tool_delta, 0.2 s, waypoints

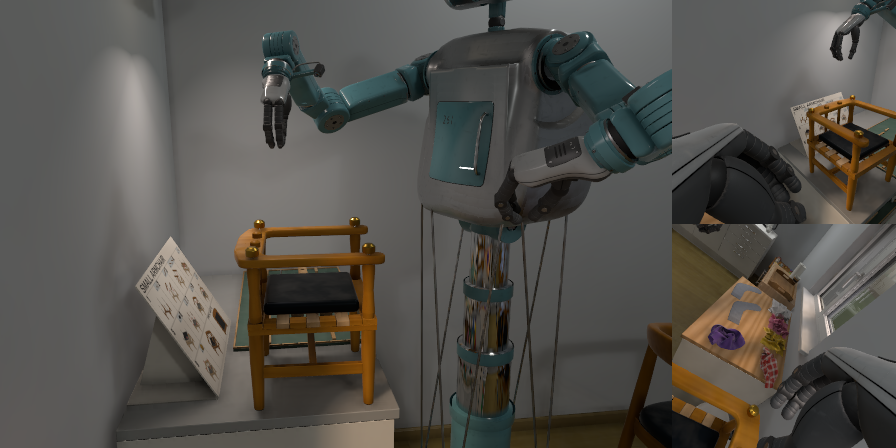R -120 81 1158, 0 100 0, -16 0 -99, 29, tips 15 25 125, 24 69 125, 6 68 125. L 256 151 735, 1 80 61, 99 6 -10, 8, tips 15 -35 124, 24 -58 125, 6 -59 125. Base. Camera 1387, 0 22 98, 100 1 0

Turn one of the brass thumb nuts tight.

R500500500500500500499t500500500i500500500m500500500 L500500500t500500499i500500500m500500499 B513542436
